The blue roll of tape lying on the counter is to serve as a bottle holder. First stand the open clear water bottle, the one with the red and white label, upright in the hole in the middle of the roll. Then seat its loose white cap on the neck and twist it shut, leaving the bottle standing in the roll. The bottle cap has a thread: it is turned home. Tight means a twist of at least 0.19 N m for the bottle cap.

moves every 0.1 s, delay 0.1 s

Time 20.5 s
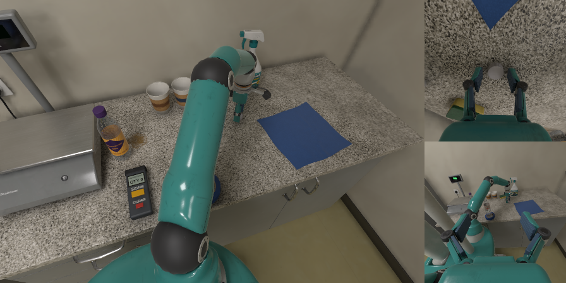C552 R568550223463512592593512536096e519533154 L526659410499600500469500405045e499573349

hold
hold
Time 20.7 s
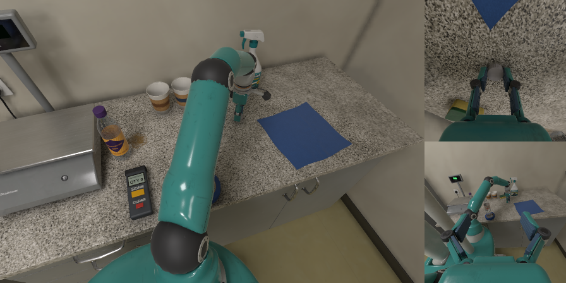C552 R568550223463512592593512536096e519533154 L526659410499600500469500405032e500573349

hold
hold
L499490500500498499500
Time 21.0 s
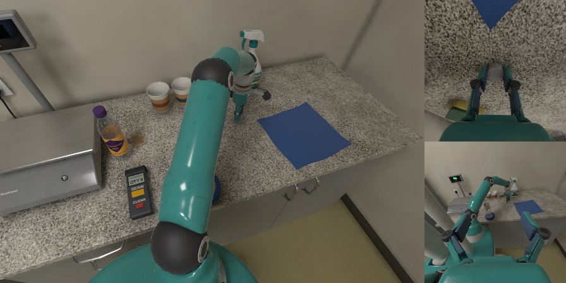C552 R568550223463512592593512536096e519533154 L526659410499600500469500405032e500573349

L499480499500496499500
L497472493500494500500
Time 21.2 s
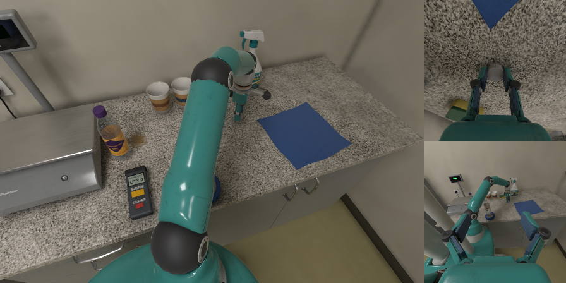C552 R568550223463512592593512536096e519533154 L526658410500600500470500405032e499572348

L495468487500492500500
L491464479500491500500
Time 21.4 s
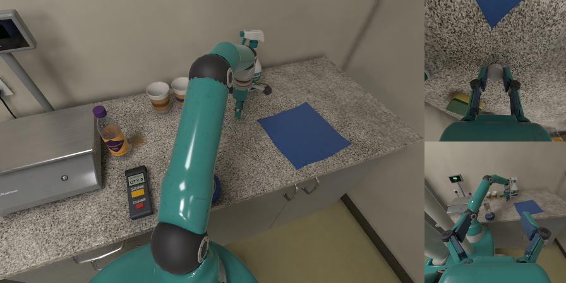C552 R568550223463512592593512536096e519533154 L526652408500600500474500403032e498568347

L487462472499490500500
L485462467499489500500
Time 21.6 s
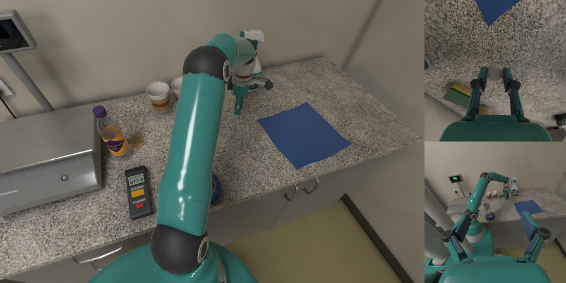C552 R568550223463512592593512536096e519533154 L524644404500600501481501402032e496561342

L485464465499488500500
L485465464499489500500
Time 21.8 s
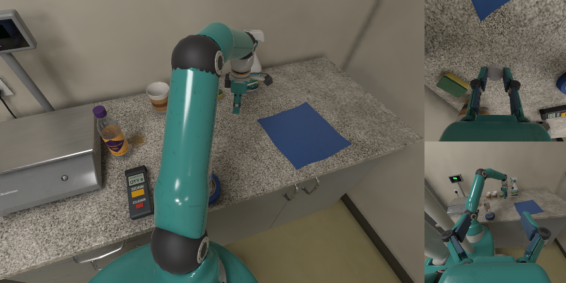C552 R568550223463512592593512536096e519533154 L521636397500600501489501401032e492553336

L484465464499489500500
L484466463499488501500
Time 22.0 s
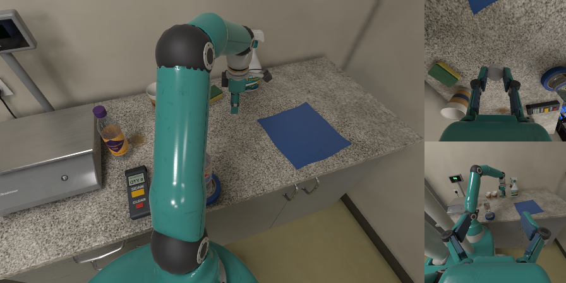C552 R568550223463512592593512536096e519533154 L518629389500600501498501400032e487546328

L483467462499489501500
L483469461499489500500
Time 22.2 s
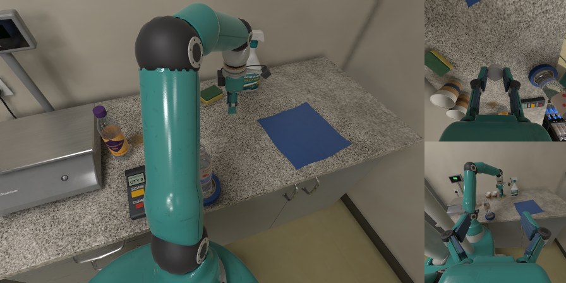C552 R568550223463512592593512536096e519533154 L514621381500600501507501400032e483540320

L482471460499488500500
L482473459499488500500
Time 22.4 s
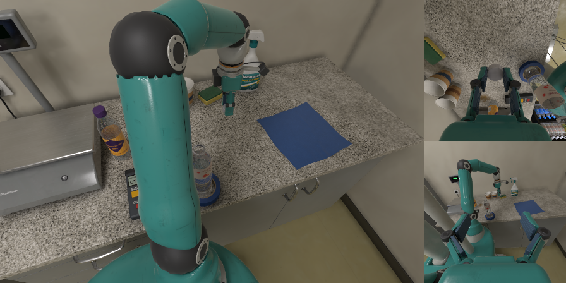C552 R568550223463512592593512536096e519533154 L511614373500600501515501401032e478535311

L481474458499489500500
L481476457499489500500
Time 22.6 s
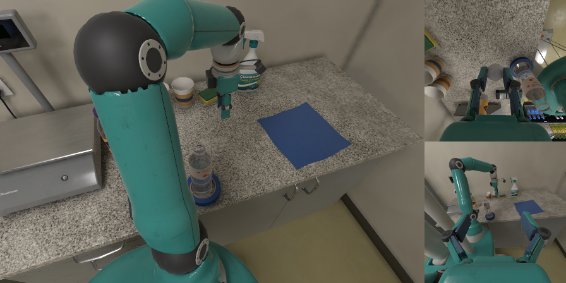C552 R568550223463512592593512536096e519533154 L507609364500600501525501403032e474532301

L481479456499489500500
L481482457499489500500
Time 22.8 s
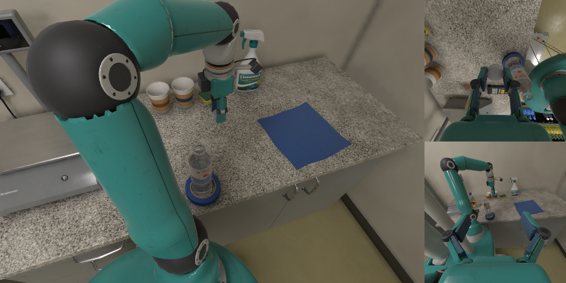C552 R568550223463512592593512536096e519533154 L502603354500600501533501406032e468530291

L482484459499490501500
L484488464498491501500
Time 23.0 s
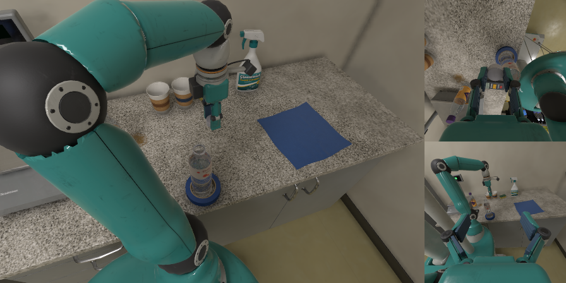C552 R568550223463512592593512536096e520533154 L498599344501600501541501409032e463531282

L487491470499492500500
L490494478499494500500
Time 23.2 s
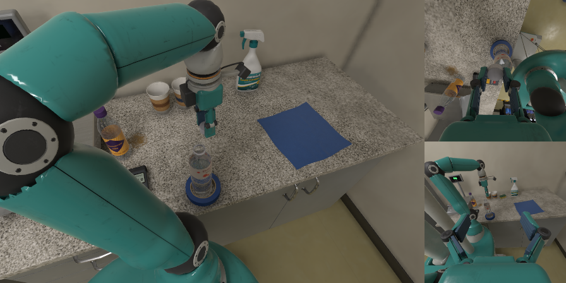C552 R568550223463512592593512536096e520533155 L495597336500600501547501412032e458532274

L493496485499497500500
L497497492499498500500
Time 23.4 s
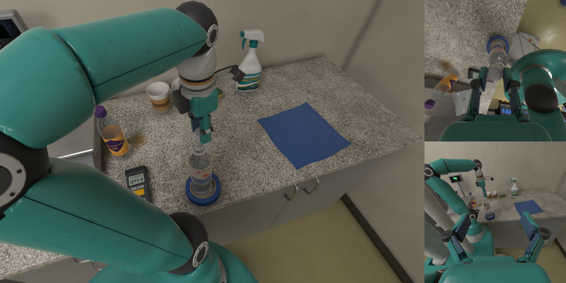C552 R568550223463512592593512536096e520533155 L492596331500600501551501414032e454533269

L499498497
hold
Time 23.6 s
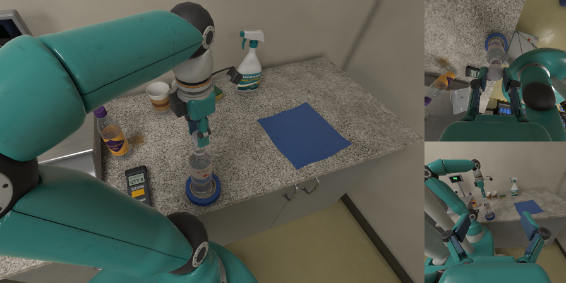C552 R568550223463512592593512536096e520533154 L492595329500600500553500415032e453534268

L500499499
hold
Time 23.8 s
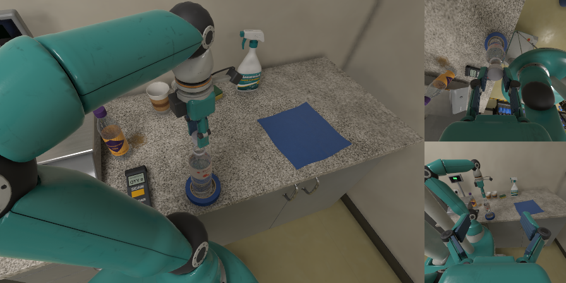C552 R568550223463512592593512536096e519533154 L491595329500600500553500415032e453534268

hold
hold
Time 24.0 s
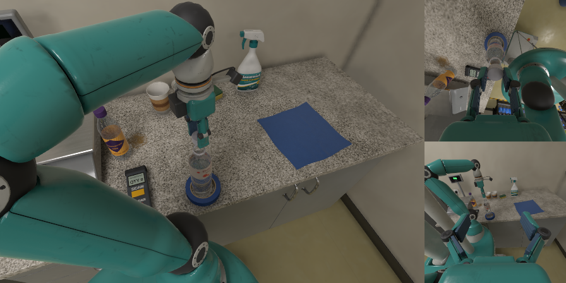C552 R568550223463512592593512536096e519533154 L491595328500600500553500415032e453534268

hold
hold
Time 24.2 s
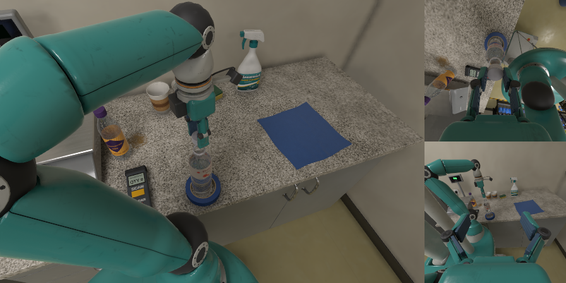C552 R568550223463512592593512536096e519533154 L491595328500600500553500415032e453534268

hold
hold
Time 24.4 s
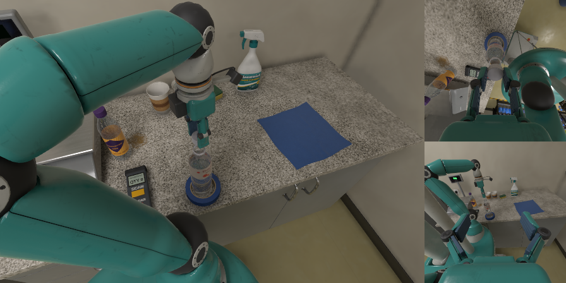C552 R568550223463512592593512536096e519533154 L491595329500600500553500415032e453534268

hold
hold
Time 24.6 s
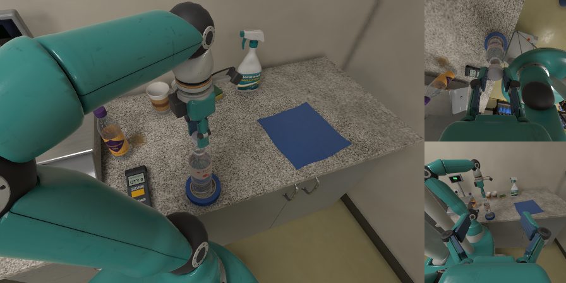C552 R568550223463512592593512536096e519533154 L491595329500600500553500415032e453534268

L499505499
L499511499
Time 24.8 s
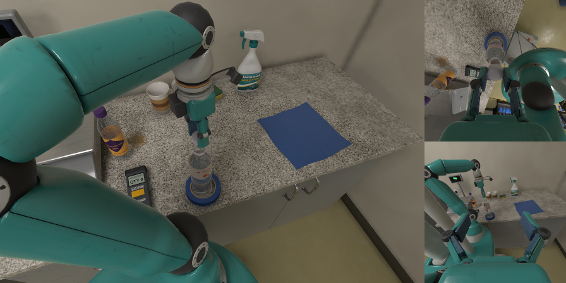C552 R568550223463512592593512536096e519533154 L491595329500600500553500415032e453534268

L499511499
L499509500
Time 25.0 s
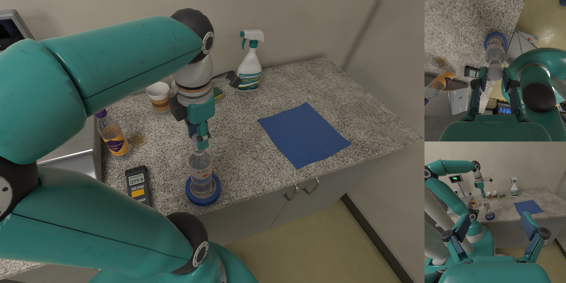C552 R568550223463512592593512536096e519533154 L491598328500600500553500415032e454534267

L499508500
L500508500
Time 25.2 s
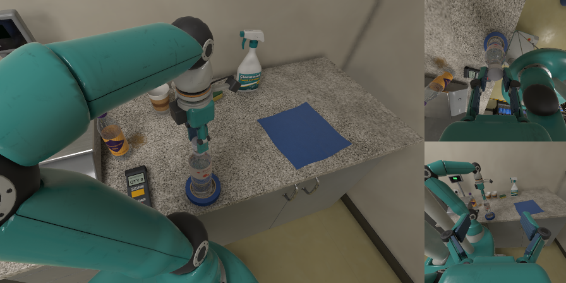C552 R568550223463512592593512536096e519533154 L491600328500600500553500415032e455533267

L500506500
L500505500
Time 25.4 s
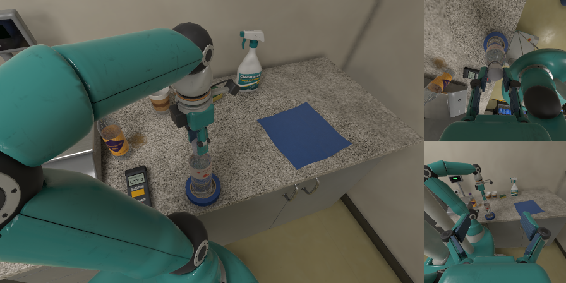C552 R568550223463512592593512536096e519533154 L491602328500600500553500415032e455533266

L500503500
hold
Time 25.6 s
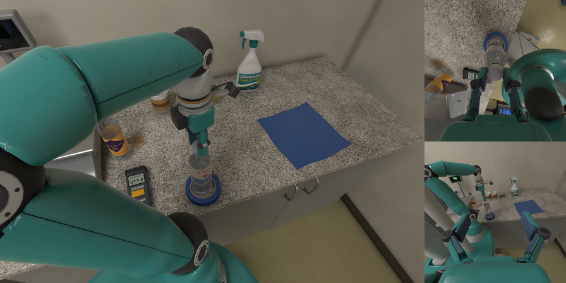C552 R568550223463512592593512536096e519533154 L491603328500600500553500415032e456533266

hold
L500502500500513500500
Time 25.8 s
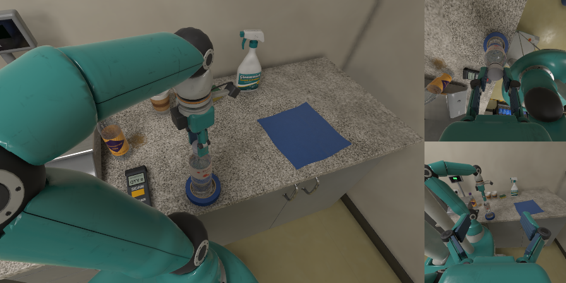C552 R568550223463512592593512536096e519533155 L491603328500600500553500415032e456533267

L500503500500528500500
L500503500500541500500
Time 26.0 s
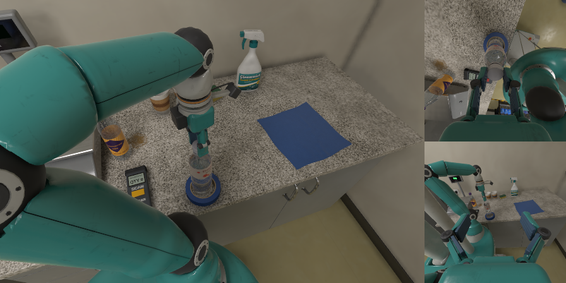C552 R568550223463512592593512536096e519533154 L491603328500600500546500411032e456533267

L500503499500551500500
L500503499500556500500
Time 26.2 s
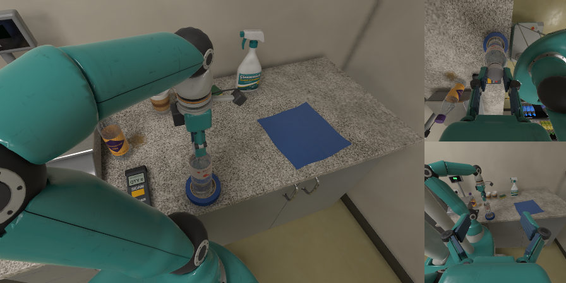C552 R568550223463512592593512536096e520533155 L491603329500600500518500402032e456533267

L500504499500557500500
L500504500500558500500
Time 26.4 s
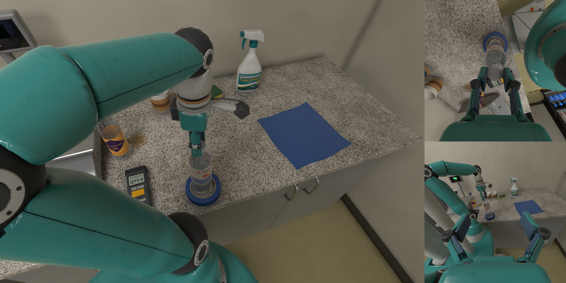C552 R568550223463512592593512536096e520533155 L491603328500600500476500403032e456533267

L500504500500558500500
L500504500500558500500
